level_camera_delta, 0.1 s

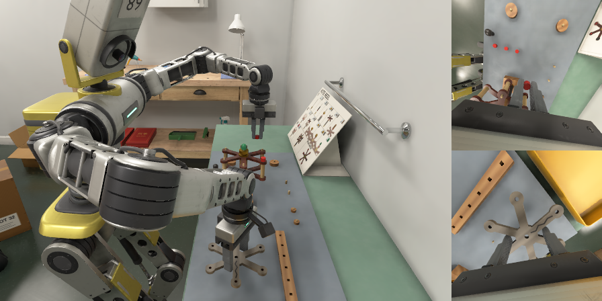R 25 542 522, 0 100 0, -54 0 -84, 62. L 111 406 946, 0 100 0, 100 0 -3, 14. Base. Camera 1386, 0 44 90, 100 0 0

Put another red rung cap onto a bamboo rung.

R500500500500500500495 L505488454500500500486 B500500500
